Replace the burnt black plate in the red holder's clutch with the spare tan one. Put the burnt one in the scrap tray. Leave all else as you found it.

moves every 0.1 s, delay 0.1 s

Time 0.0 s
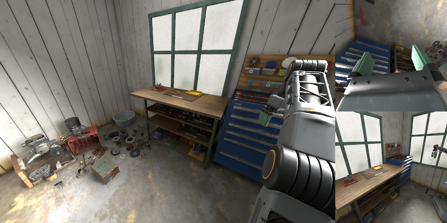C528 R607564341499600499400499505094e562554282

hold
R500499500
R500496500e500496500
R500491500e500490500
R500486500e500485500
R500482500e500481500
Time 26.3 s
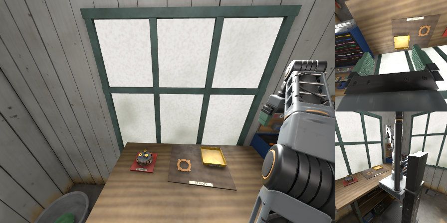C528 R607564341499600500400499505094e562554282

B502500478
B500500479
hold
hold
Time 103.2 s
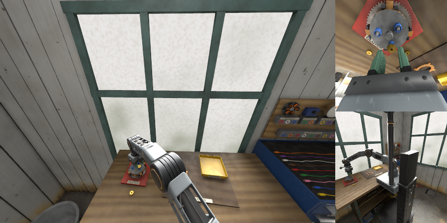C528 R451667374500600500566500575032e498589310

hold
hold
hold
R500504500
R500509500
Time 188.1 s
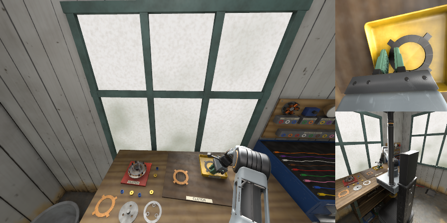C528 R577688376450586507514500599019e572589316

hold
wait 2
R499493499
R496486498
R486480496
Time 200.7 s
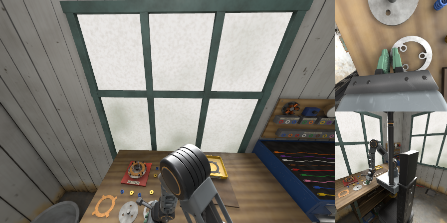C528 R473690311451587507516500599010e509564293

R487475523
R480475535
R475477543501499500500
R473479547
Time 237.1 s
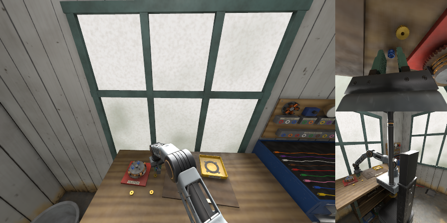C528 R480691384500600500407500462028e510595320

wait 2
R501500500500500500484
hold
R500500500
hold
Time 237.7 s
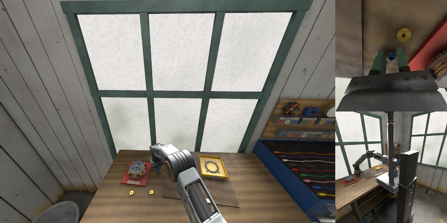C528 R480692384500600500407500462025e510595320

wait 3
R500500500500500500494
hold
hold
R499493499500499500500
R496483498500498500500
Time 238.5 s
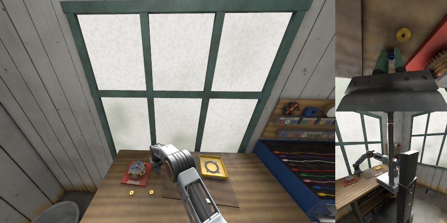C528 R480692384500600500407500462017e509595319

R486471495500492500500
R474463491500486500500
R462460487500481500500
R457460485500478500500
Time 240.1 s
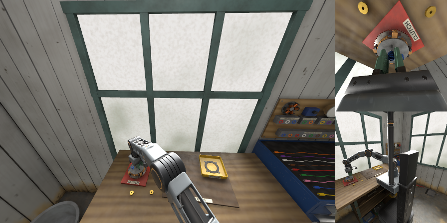C528 R451670374500600500438500421017e498590310

R500516500501499500500
R500515500
R500512500
R500507500
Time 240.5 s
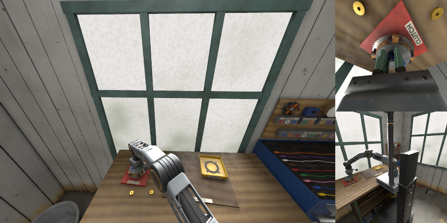C528 R451676374500600500439501421017e497592311

hold
hold
R500500500500500500511
hold
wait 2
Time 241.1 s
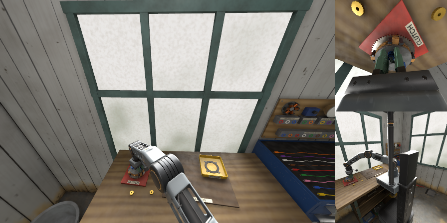C528 R451677374500600500439501421019e497593311

hold
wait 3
R500493500
R501485500
R503477500500497500500
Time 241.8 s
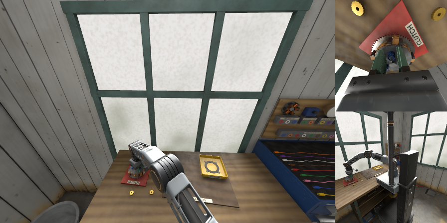C528 R451675374500600501439501421028e498592311

R506476499499491500500
R514486499500477500500
R523499498500463500500
R530510497500452499500
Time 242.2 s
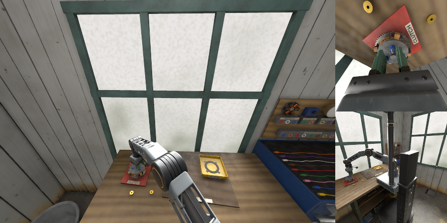C528 R454668374500600500452500412028e500587310

R533516496500446499500
R535520496500443499500
R535522496500443500500
R530528497500450500500
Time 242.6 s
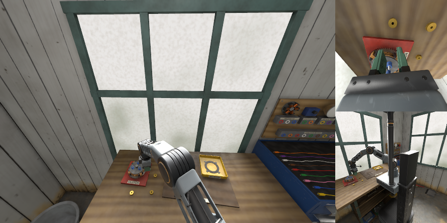C528 R467674372500600500524500403028e506582310

R523531498500460500500
R514527498500476499500
R506519499500490499500
R501509500
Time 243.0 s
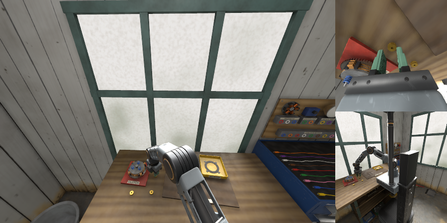C528 R477686371500600500573500432028e509583312

hold
R500500500
hold
R500501500500500500506
R500504500
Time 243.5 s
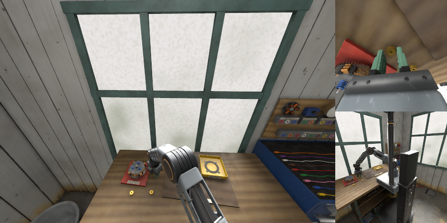C528 R478688371500600500575500433028e508584313

R500508500
R500510500
R500510500
R500506500
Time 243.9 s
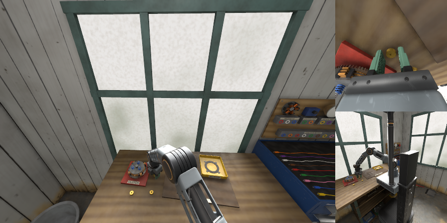C528 R478691371500600500575500433034e508586314

hold
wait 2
R500500500500500500466
hold
hold
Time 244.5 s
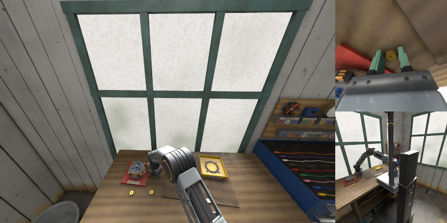C528 R478692371500600500575500433034e508587314

hold
hold
hold
hold
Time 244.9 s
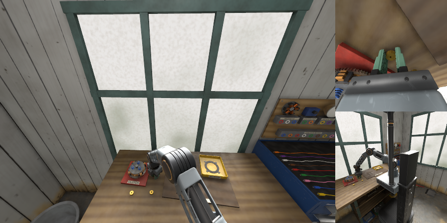C528 R478692371500600500575500433022e508587314

hold
R500494500
R499486501500498500500
R492474504500491500500
R483465507500482500500
R472462512500471500500
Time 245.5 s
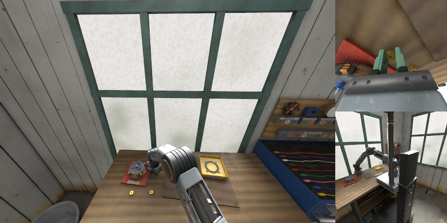C528 R476687372500600500578500437022e508585313

R464464516500463500500
R459468519500458500500
R458472519500456500500
R462477517500460500500
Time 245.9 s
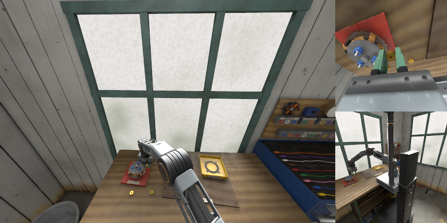C528 R462672378500600500598500482022e503588312

R467482515501466501500
R475493512501473501500
R483504508502481501500
R490512505502490501500
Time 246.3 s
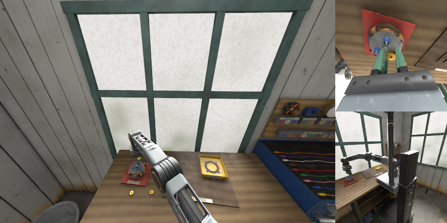C528 R449665385500600500595500532022e497604316

R496512502501496501500
hold
R500502501
hold
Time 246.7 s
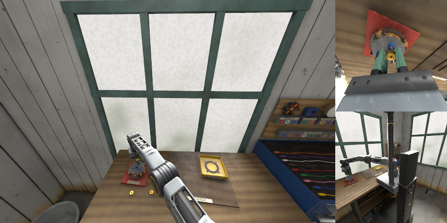C528 R446669386499600501591500542022e495610316

hold
hold
R500504500
R500508500
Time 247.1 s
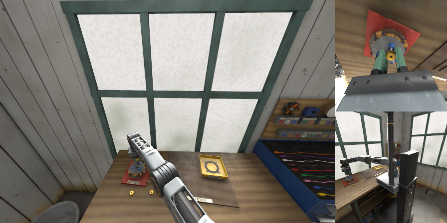C528 R446669386499600501591501541022e495611316

R500510500
R500509500
R500506500
hold
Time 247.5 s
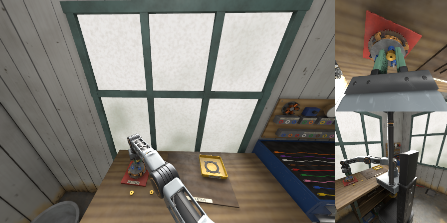C528 R446672386499600501591501541022e495613317

hold
R500503500500514501500
R500503500500529501500
R500503500500543501500
R499503500499553502500
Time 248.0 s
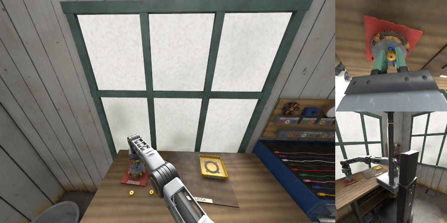C528 R446672386499600502599501516022e495612316

R499503500499558503500
R499503500499559503500
R499503500499558503500
R499502501499558503500
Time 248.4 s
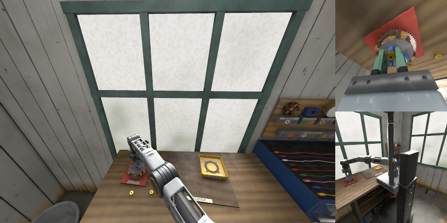C528 R446672386499600503585502447022e495611316

R499502501499559503500
R499502501499559503500
R499502501499558503500
R499502501499558502500
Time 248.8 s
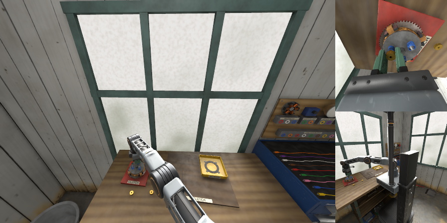C528 R446672386499600502518503402022e495612317

R500502501499558502500
R500502501499559502500
R500502501499559502500
R500502501499559503500
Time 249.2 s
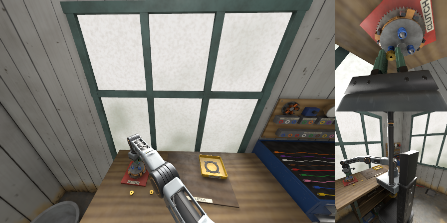C528 R446673386499600503440501420022e495612317

R500502501499559503500
R500502501498558503500
R500502501498558502500
R501502501498559502500
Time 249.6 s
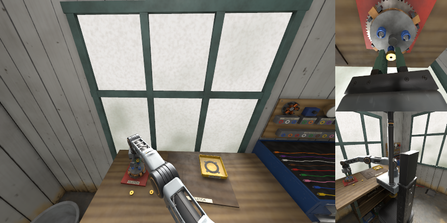C528 R446673386499600502400499502022e495613317

R501502501499559503500
R501502500499558503500
R501502500499558502500
R501502500499558502500
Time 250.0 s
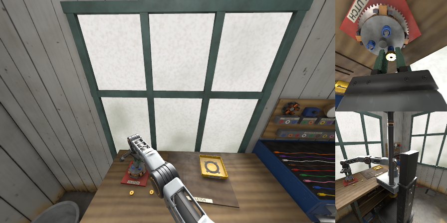C528 R446673386499600502427498568022e495612317

R500502500499559502500
R500502500499559502500
R500502500499559502500
R500502500499556501500
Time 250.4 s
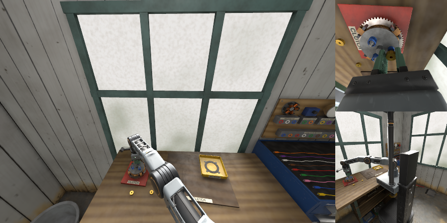C528 R446673386499600502502498600022e495612317

R500502500499547501500
R500502500499535501500
R500502500499520501500
hold
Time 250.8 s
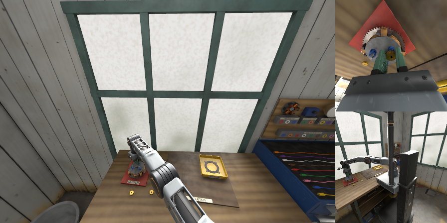C528 R446673386499600502566499575022e495612317

hold
hold
R500502500500500501510
hold
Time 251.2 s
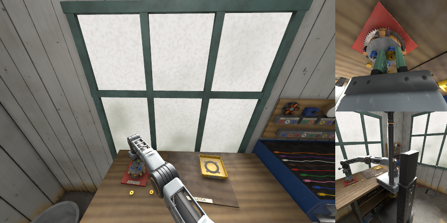C528 R446673386499600502569499573022e495612317

hold
hold
hold
hold
R500499500500493499500
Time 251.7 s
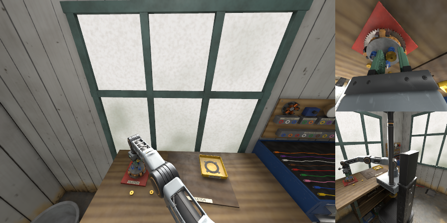C528 R446673386498600502569500573032e495611316

R500499500500480499500
R500500500500465499500
R501500500501452499500
R501500500501444499500
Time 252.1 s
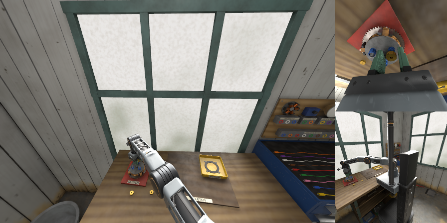C528 R446673386499600502547499588032e495612317

R500499500501442499500
R500500500501442498500
R500500500501443498500
R500500500501442499500
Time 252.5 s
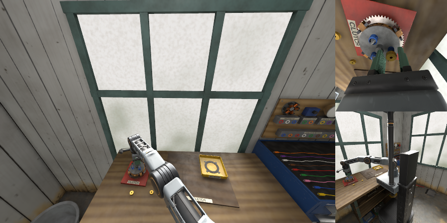C528 R446673386499600502468498595032e495612316

R500500500501442499500
R500500500501442498500
R500500500501442498500
R500500500501442498500
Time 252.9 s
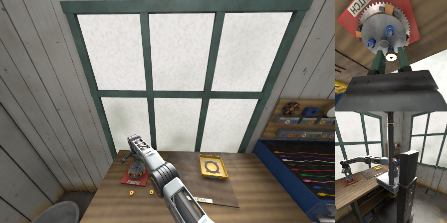C528 R446673386499600502408498539032e495612317

R501499500501443499500
R500499500501442499500
R500500500501442498500
R500500500501442498500
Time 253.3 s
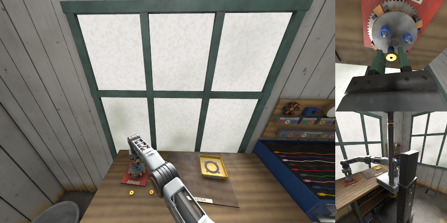C528 R446673386498600502409499458032e495612317

R500500500501442498500
R501499500501442499500
R500500500501442499500
R500499500501442498500
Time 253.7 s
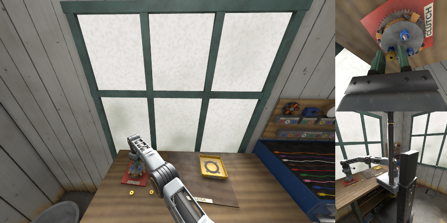C528 R446673386499600502470502405032e495612316

R500500500501442498500
R500500500501443498500
R500500500501442499500
R500500500501442499500
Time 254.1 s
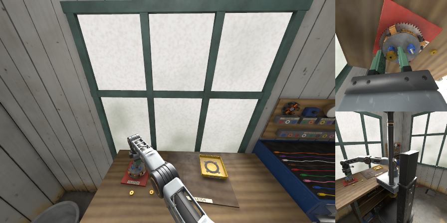C528 R446673386499600502551502414032e495612316

R500500500501442499500
R500500500502442498500
R500499500502442498500
R500499500501448499500
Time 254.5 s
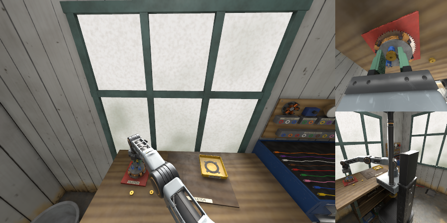C528 R446673386498600502598502480032e495611316

R500499501500459499500
R500500501500474499500
R500501500500488500500
hold
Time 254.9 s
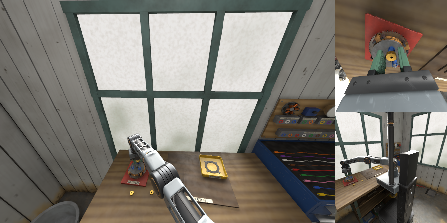C528 R446673386498600502592501539032e495613317

hold
hold
R500500500500500500468
hold
hold
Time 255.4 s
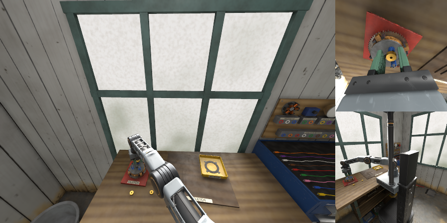C528 R446673386498600502591501541032e495612317

hold
hold
hold
R500500500500507500500
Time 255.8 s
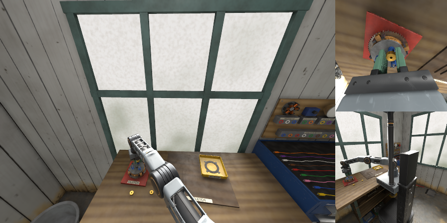C528 R446673386498600502591501542022e495612317

R500500500500521500500
R500500500500536501500
R500500500499548501500
R500500500499554502500
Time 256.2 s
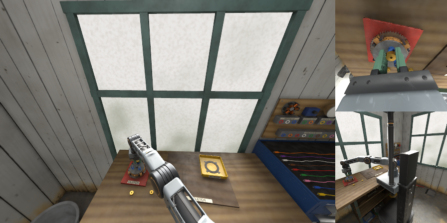C528 R446673386499600502599501515022e495612316

R500500500499558503500
R500500500499558503500
R500500500499558503500
R500500500499558503500
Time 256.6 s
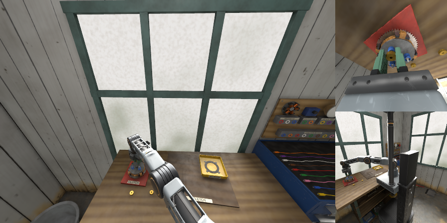C528 R446673386499600502579502439022e495612316

R499500500499558503500
R499500500500558502500
R499500500500558502500
R499500500499558502500
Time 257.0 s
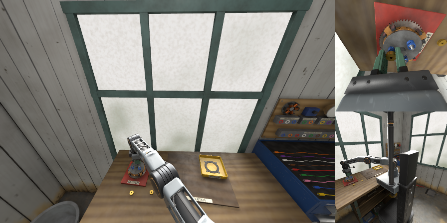C528 R446673386499600502507502400022e495612316

R499500501499558502500
R499500501499558502500
R499500501499558502500
R499500501500558503500
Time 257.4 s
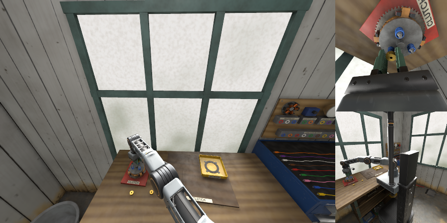C528 R446673386500600502431501428022e495613317

R500500501500558503500
R500500501499558503500
R500500501499558503500
R500500501499558503500
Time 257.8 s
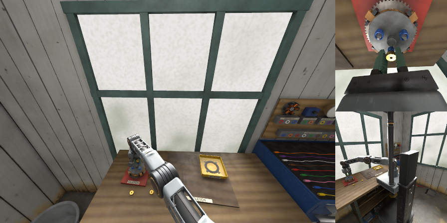C528 R446673386500600502400499503022e495612316

R500500501499558503500
R500500501499558503500
R500499501499557503500
R500499501500558502500
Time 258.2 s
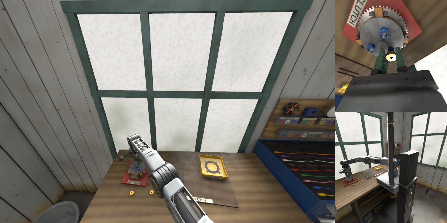C528 R446673386499600502435498576022e495613316

R500499501500558502500
R500500501500558502500
R500500500499558502500
R501500500499552502500
